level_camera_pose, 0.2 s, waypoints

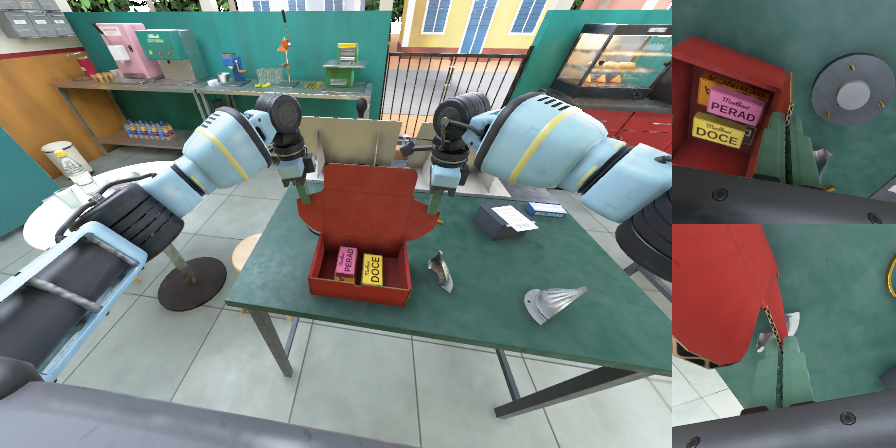R 233 337 426, 4 100 -1, 31 0 95, 2. L -78 342 474, 17 98 0, 2 0 100, 2. Base. Head 8 42. Camera 1388, 0 67 74, 100 0 0
R558584357504600499531500595002 L481585368517598500502500600002 B500500500 E500500

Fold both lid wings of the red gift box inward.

R558584355504600497546500589000 L481585367517598502486500599000
